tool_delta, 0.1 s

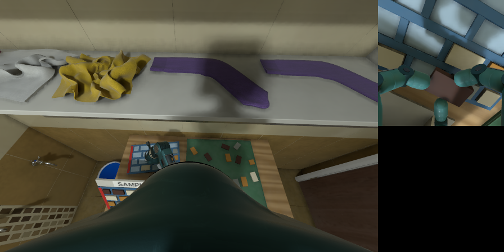R -205 832 251, 1 100 0, 100 -1 2, 36, tips 0 -24 135, 24 14 137, -24 14 137. Base. Head 0 57. Camera 892, 0 84 54, 100 0 0

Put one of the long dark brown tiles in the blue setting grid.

R500447502501500490485t500503498i487493493m512494493 B500500500 E501500
